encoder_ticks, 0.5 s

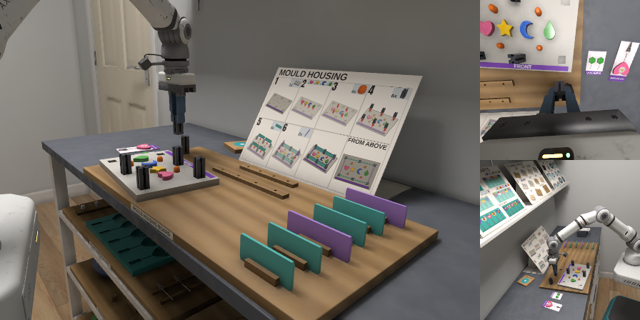R joints -46 41 77 0 62 28, 506 456 130, 1 0 -100, -30 95 0, 19. Torso joints 449. Camera 241 -497 305, 41 86 -29, 90 -43 2
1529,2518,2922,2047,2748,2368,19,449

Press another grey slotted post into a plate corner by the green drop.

1493,2490,3050,2046,2653,2494,0,449
